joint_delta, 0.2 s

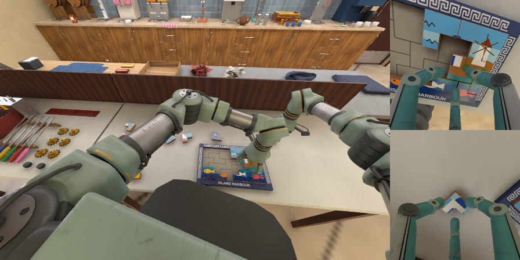R joints 84 23 -97 50 -117 94 66, 648 -238 45, 0 0 -100, -39 92 0, 42, tips 0 -29 146, 25 15 147, -25 14 146. L joints 83 -5 -99 84 -126 97 29, 441 -118 46, 1 -1 -100, 85 -52 1, 43, tips 0 29 147, 26 -15 147, -25 -14 146. Torso joints 356. Base. Head 19 48. Camera 102 23 589, 63 22 -75, 32 -95 0

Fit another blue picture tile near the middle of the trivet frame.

R500499500500500500500499t500500500i500500500m500500500 L519569496574510495462501t500500500i500501500m500500500 B500500500 E500500
